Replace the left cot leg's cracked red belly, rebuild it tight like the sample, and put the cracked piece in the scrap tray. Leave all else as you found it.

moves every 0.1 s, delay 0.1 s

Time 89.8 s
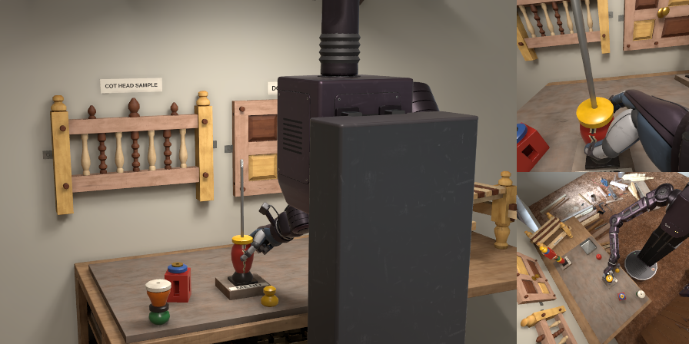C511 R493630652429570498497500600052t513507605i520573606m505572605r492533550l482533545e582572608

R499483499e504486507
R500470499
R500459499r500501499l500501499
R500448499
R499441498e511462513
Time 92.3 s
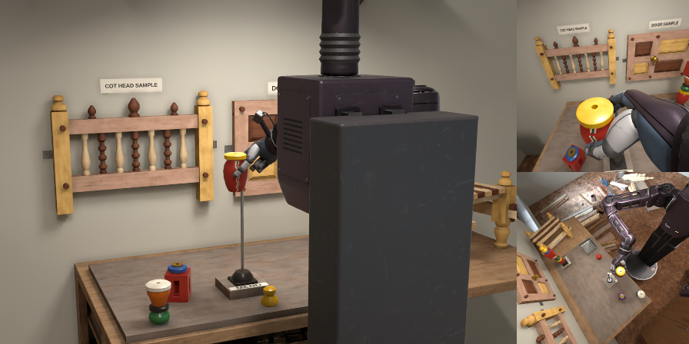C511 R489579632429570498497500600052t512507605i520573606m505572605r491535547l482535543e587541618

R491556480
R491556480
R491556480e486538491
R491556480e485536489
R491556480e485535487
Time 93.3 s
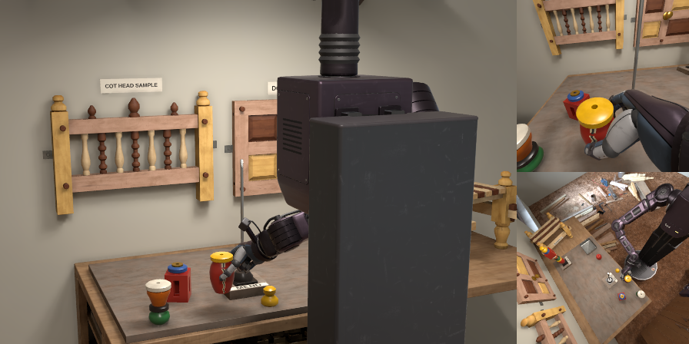C511 R482634617429570498497500600052t512507605i520573606m505572605r491535547l482535543e575579604

R500526499500500499500e500520484
R500518499t501508500i499497500m500495500r500501500e499512490
Rt500503500i500499500m500498500
R499503499t500499500i500501500m500501500r500499500
Rt500497500i500503500m500503500r500499500
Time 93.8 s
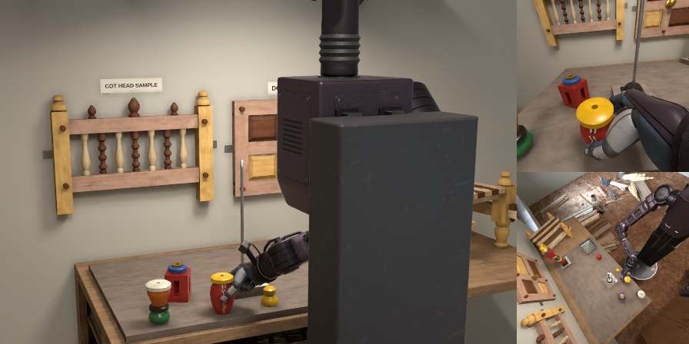C511 R482642617429571498497500600054t512506605i520573606m505572606r491535547l482535543e575584600

Rt500496500i500505500m500505500
hold
Rt500497500i500501500m500503500r500500502l500499502
Rr500499505l500499503
Rt500498500i500500499r500499504l501498503
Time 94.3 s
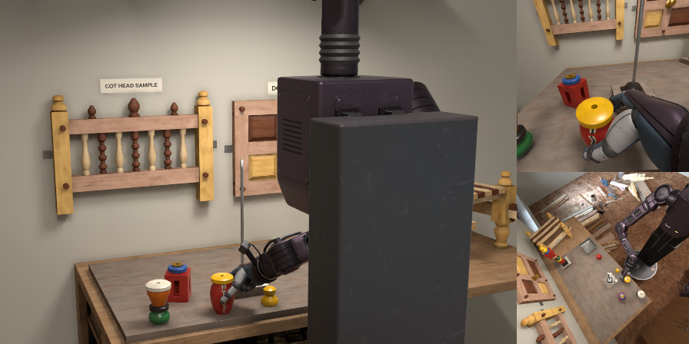C511 R482642617430571498497500600063t512502605i520577606m505578606r492534550l482534545e575585600

Rl501499504
Ri500501500r500500502
Rl500500503
Rr500500502
Rr500500502
hold
R501498499t500497500i500504500m500504500r500500501
R506493500
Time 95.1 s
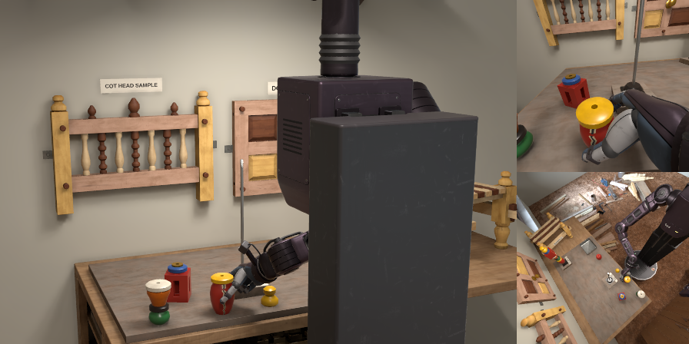C511 R482642617430571498497500600067t512500605i520579606m505579606r492534555l482533550e575584600

R514486501
R527478505
R537474509t500499500m500501500e540477509
R545478518e545473508
R548486525500499501500e545473503
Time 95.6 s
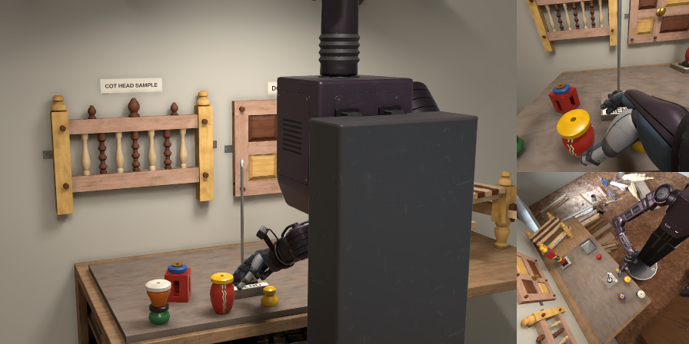C511 R497633621430571498497500600073t512497605i520582606m505582606r492534555l482533550e590576603

R549491530e543474499
R549492531500498500500e540474496
R549493531e536475495
R549494532
R550494532500499500500
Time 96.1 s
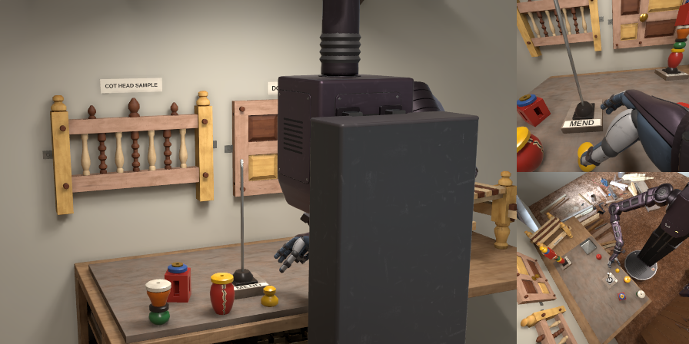C511 R521629636429571496495500600073t512496605i520582606m505582606r492534555l482533550e609564601

R549494532
R549496531500498500500e524492484
R549498531
R550500531500498500500
R550502531
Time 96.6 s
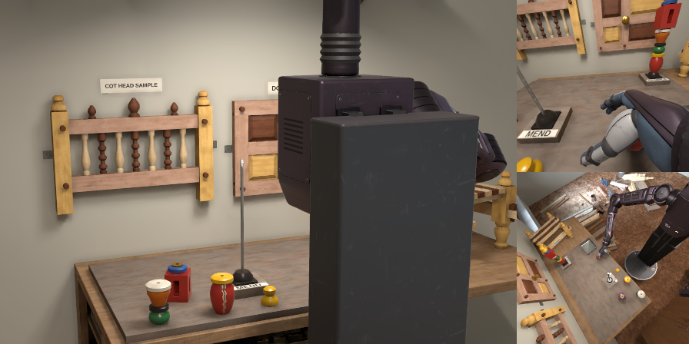C511 R546627652429571494492500600073t512496605i520582606m505582606r492534555l482533550e620560595

R547505528500498500500
R544507526500498500500
R534507520500498500500
R523505513
R511502506
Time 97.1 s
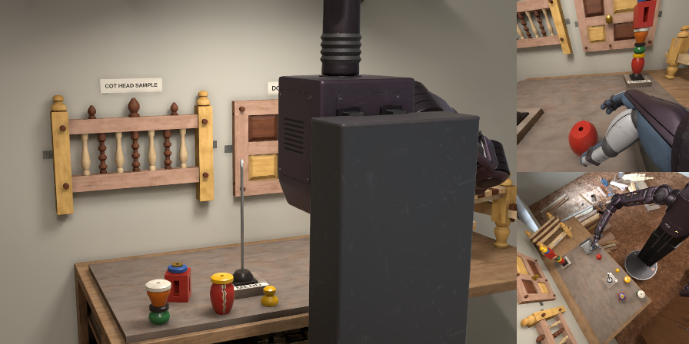C511 R565631664429570491488501599073t512496605i520582606m505582606r492534555l482533550e619563593

hold
hold
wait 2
R499500499
R498500499
R495503498
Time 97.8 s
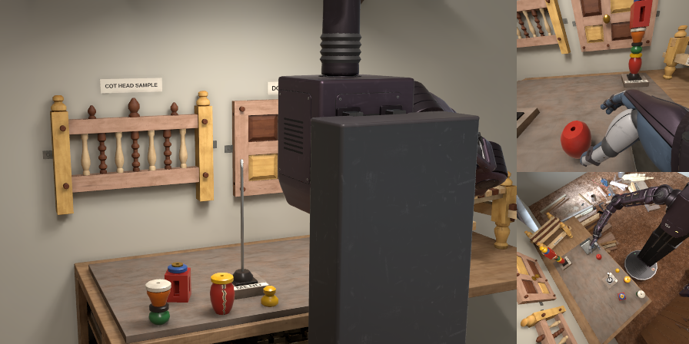C511 R567631664430571492489500599073t512496605i520582606m505582606r492534555l482533550e619564593

R490507496
R484513494
R479517494
R477519494
R478519495t500504500i500496500m500496500
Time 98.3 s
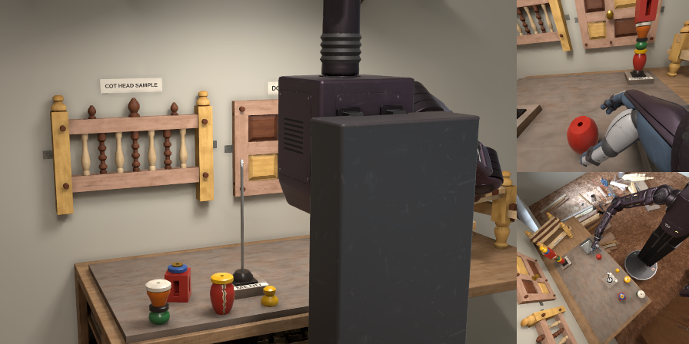C511 R560636662429570492489500599073t512496605i520582606m505582606r492534555l482533550e615569593

R483515496t500504501i500499500m500498500
R488511498t500503500i500497500m500497500
R494506499t500503500i500499500
Rt500500499
Rt500501500i500499500m500498500
